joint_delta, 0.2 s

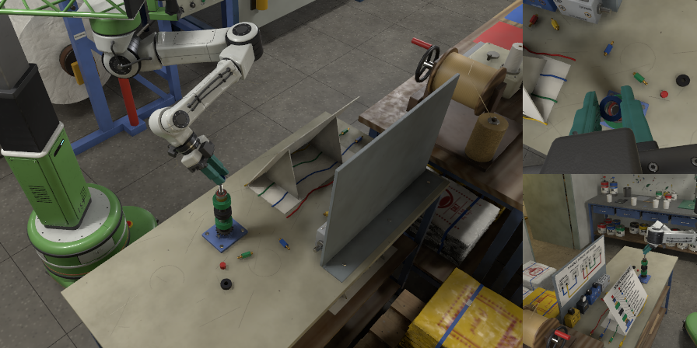R joints -7 99 97 131 -56 -96 -115, 654 -273 279, 63 -11 -77, -18 -98 -1, 25. Torso joints 497. Base. Camera 854 -1180 1231, -6 70 -72, 100 9 0

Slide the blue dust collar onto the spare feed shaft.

R510478525496530498490475 B500500500
